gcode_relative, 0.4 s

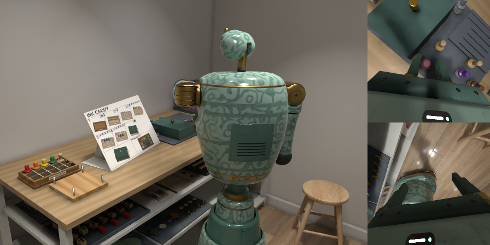R 351 -216 691, 0 0 -100, 0 -100 0, 110. L 577 117 938, 16 56 -82, 96 -27 1, 36. Base. Camera -1358 430 1573, 94 -12 -32, -12 -99 2

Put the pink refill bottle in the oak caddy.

T2 G91 G1 X-1.8 Y-7.1 Z-28.6 A0.3 B-0.3 C-0.5 S36.0
M100 (base) -0.2 0.3 0.0
